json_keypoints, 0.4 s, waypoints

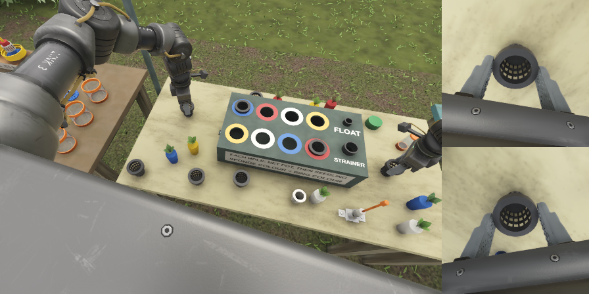R 580 -462 49, 0 0 -100, 88 -47 0, 57. L 606 326 49, 0 0 -100, -88 -47 0, 56. Base. Camera 113 20 717, 46 15 -87, 31 -95 0
{"right": {"points": [580.3, -462.4, 168.7, 546.4, -444.1, 48.8, 614.0, -480.3, 48.7]}, "left": {"points": [606.3, 325.9, 169.2, 572.8, 307.9, 49.2, 639.9, 344.0, 49.2]}, "base": [0.0, 0.0, 0.000]}

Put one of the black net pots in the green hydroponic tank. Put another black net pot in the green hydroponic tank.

{"right": {"points": [596.8, -387.6, 275.6, 564.1, -369.8, 155.7, 629.7, -405.1, 155.6]}, "left": {"points": [577.3, 258.7, 250.5, 544.8, 241.2, 130.4, 610.0, 276.3, 130.5]}, "base": [0.0, 0.0, 0.001]}
